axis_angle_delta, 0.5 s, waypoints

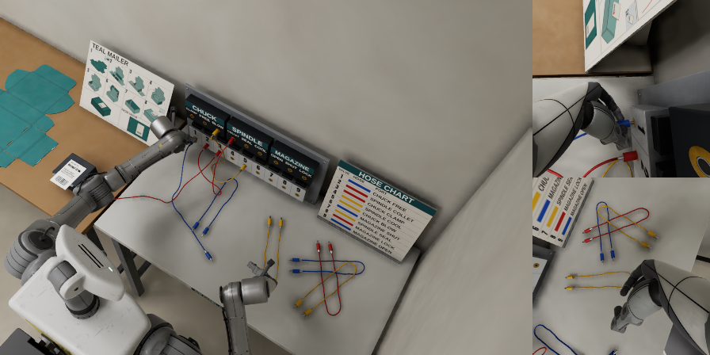R 513 -220 130, 48 69 -54, 18 -68 -71, 11, tips 16 31 122, 18 70 123, 7 47 80, -11 43 71. L 851 298 72, 60 -55 -59, 12 -67 74, 0, tips 18 -38 122, 19 -61 123, 7 -48 68, -11 -46 60. Base. Camera -95 -479 1715, 50 22 -84, 52 -85 8

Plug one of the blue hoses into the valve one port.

right position: 0.0 0.0 0.0; gripper: 1.1; thumb: 0.0 0.0 0.0; index: 0.0 0.0 0.0; middle: 0.0 0.0 0.0; ring: 0.0 0.0 -0.1
left position: 0.2 0.1 0.0; rotation: 0.64 0.63 0.43 0.1; gripper: 0.0; thumb: 0.3 -3.1 -1.6; index: 0.6 2.7 -1.9; middle: 0.0 0.0 0.0; ring: -0.1 0.0 0.0
base: 0.0 0.0 0.0
